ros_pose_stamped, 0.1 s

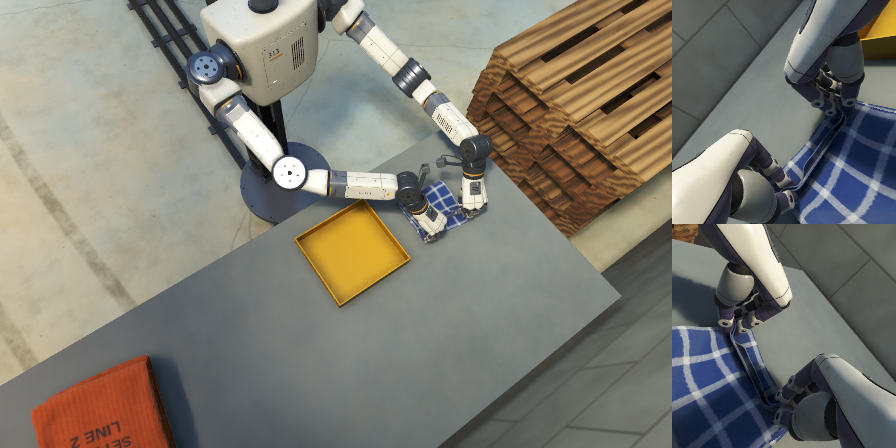R 722 43 827, 1 0 -100, 95 31 1, 0, tips 16 42 125, 22 54 127, 3 50 127, -13 47 122, -27 49 109. L 750 167 827, 1 1 -100, -81 58 0, 0, tips 14 -36 125, 17 -49 125, 4 -51 127, -13 -47 122, -27 -49 110. Base. Camera 878 -531 2006, -28 29 -91, 68 73 2
right_pose: {position: {x: 0.7224, y: 0.0428, z: 0.8275}, orientation: {x: 0.587, y: 0.810, z: 0.003, w: 0.001}}
right_gripper: {position: 0.0000}
right_thumb: {thumb_x: 0.0156, thumb_y: 0.0418, thumb_z: 0.1251}
right_index: {index_x: 0.0221, index_y: 0.0543, index_z: 0.1265}
right_middle: {middle_x: 0.0031, middle_y: 0.0501, middle_z: 0.1268}
right_ring: {ring_x: -0.0127, ring_y: 0.0466, ring_z: 0.1219}
right_little: {little_x: -0.0275, little_y: 0.0492, little_z: 0.1094}
left_pose: {position: {x: 0.7499, y: 0.1666, z: 0.8272}, orientation: {x: -0.456, y: 0.890, z: 0.001, w: 0.004}}
left_gripper: {position: 0.0000}
left_thumb: {thumb_x: 0.0137, thumb_y: -0.0364, thumb_z: 0.1251}
left_index: {index_x: 0.0171, index_y: -0.0494, index_z: 0.1250}
left_middle: {middle_x: 0.0041, middle_y: -0.0505, middle_z: 0.1265}
left_ring: {ring_x: -0.0127, ring_y: -0.0469, ring_z: 0.1220}
left_little: {little_x: -0.0274, little_y: -0.0489, little_z: 0.1096}
base: {forward: 0.0000, left: 0.0000, turn_left: 0.000}

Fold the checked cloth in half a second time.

right_pose: {position: {x: 0.7202, y: 0.0411, z: 0.8290}, orientation: {x: 0.587, y: 0.809, z: 0.000, w: 0.003}}
right_thumb: {thumb_x: 0.0172, thumb_y: 0.0643, thumb_z: 0.1157}
right_index: {index_x: 0.0202, index_y: 0.0397, index_z: 0.1204}
right_middle: {middle_x: 0.0044, middle_y: 0.0414, middle_z: 0.1223}
right_ring: {ring_x: -0.0127, ring_y: 0.0465, ring_z: 0.1220}
right_little: {little_x: -0.0275, little_y: 0.0491, little_z: 0.1094}
left_pose: {position: {x: 0.7484, y: 0.1681, z: 0.8317}, orientation: {x: -0.456, y: 0.890, z: -0.001, w: 0.004}}
left_thumb: {thumb_x: 0.0178, thumb_y: -0.0611, thumb_z: 0.1154}
left_index: {index_x: 0.0193, index_y: -0.0361, index_z: 0.1197}
left_middle: {middle_x: 0.0047, middle_y: -0.0419, middle_z: 0.1219}
left_little: {little_x: -0.0275, little_y: -0.0488, little_z: 0.1096}
